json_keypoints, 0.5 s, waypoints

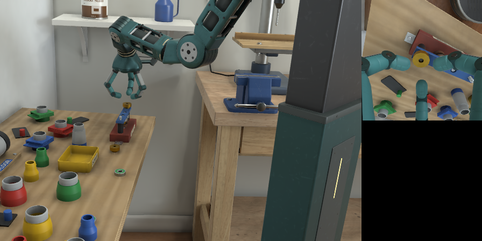R 548 27 104, 0 0 -100, -62 79 0, 37, tips 0 -27 136, 23 13 136, -23 13 136. Base. Camera -500 880 501, 65 -69 -33, -72 -70 6
{"arm": {"points": [548.1, 27.2, 224.0, 566.0, 4.6, 104.0, 530.5, 49.7, 103.9], "thumb": [0.0, -27.2, 136.4], "index": [23.2, 13.4, 135.8], "middle": [-23.3, 13.5, 136.3]}, "base": [0.0, 0.0, 0.000]}

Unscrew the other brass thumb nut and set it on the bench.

{"arm": {"points": [548.7, 26.7, 211.6, 555.0, -1.2, 91.6, 542.6, 54.7, 91.6], "thumb": [0.0, -27.1, 136.4], "index": [23.3, 13.2, 135.1], "middle": [-23.1, 13.2, 136.1]}, "base": [0.3, 0.0, 0.000]}
